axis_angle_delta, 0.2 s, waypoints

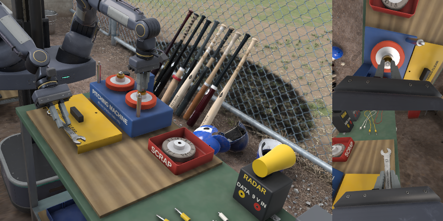R 675 -119 128, 74 11 -66, 14 -99 0, 17. L 614 203 172, 0 0 -100, 15 -99 0, 17. Base. Camera 1578 -410 736, -69 53 -50, 55 83 11

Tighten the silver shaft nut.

right position: 0.0 0.0 0.0; gripper: 0.0
left position: 0.0 0.0 0.0; gripper: 0.0
base: 0.0 0.0 0.0
